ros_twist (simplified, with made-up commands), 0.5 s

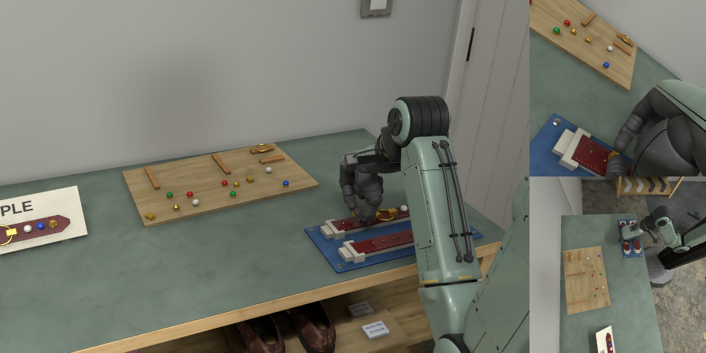R 492 -203 887, 0 0 -100, 91 -41 0, 0, tips 22 41 129, 24 67 131, 8 52 83, -13 49 74. Base. Camera -10 431 1393, 68 -56 -48, -64 -77 -1

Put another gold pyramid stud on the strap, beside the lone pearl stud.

twist: {linear: {x: 0.002, y: 0.006, z: -0.020}, angular: {x: 0.00, y: 0.00, z: 0.00}}
gripper: {position: 0.000}
thumb: {thumb_x: 0.000, thumb_y: 0.000, thumb_z: 0.000}
index: {index_x: 0.000, index_y: 0.000, index_z: 0.000}
middle: {middle_x: 0.000, middle_y: 0.000, middle_z: 0.000}
ring: {ring_x: 0.000, ring_y: 0.000, ring_z: 0.000}
cmd_vel: {linear: {x: 0.000, y: 0.000}, angular: {z: 0.000}}
